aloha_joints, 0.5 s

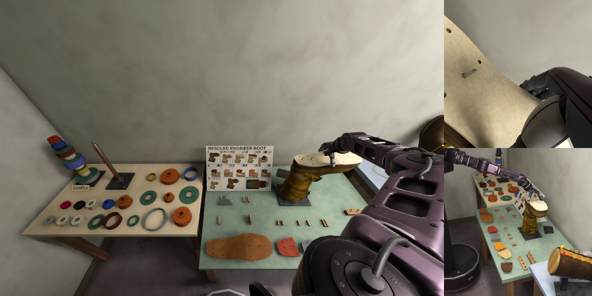R joints 80 92 -108 55 96 -30 -8, 314 -733 323, -14 -22 -96, 87 -50 -1, 81, tips 12 -15 102, 18 92 103, 4 91 104, -10 94 100, -23 85 87. Torso joints 772. Base. Camera 123 -47 822, 66 -38 -65, -50 -87 0
[1.390, 1.613, -1.877, 0.959, 1.677, -0.515, -0.147, 1.00, 0.012, -0.015, 0.102, 0.018, 0.092, 0.103, 0.004, 0.091, 0.104, -0.010, 0.094, 0.100, -0.023, 0.085, 0.087, 0.772, 0.000, 0.000, 0.000]

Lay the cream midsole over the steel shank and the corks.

[1.357, 1.589, -1.913, 0.931, 1.749, -0.464, -0.173, 0.97, 0.013, 0.000, 0.106, 0.018, 0.083, 0.106, 0.003, 0.086, 0.105, -0.010, 0.091, 0.101, -0.023, 0.086, 0.087, 0.772, 0.000, 0.000, 0.000]
